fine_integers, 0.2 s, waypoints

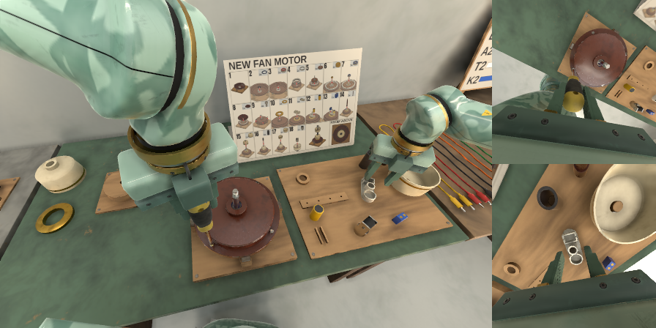R 509 -312 64, 1 0 -100, -30 -95 0, 39. L 298 91 232, 3 3 -100, 54 -84 -1, 31. Base. Head 6 50. Camera 162 7 495, 64 6 -77, 10 -100 0
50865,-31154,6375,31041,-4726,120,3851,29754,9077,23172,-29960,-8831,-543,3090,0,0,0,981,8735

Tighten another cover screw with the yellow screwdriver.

50865,-31110,6412,31033,-4794,120,3851,29750,9204,22817,-31321,2149,-491,2154,-1,17,-5,998,8739
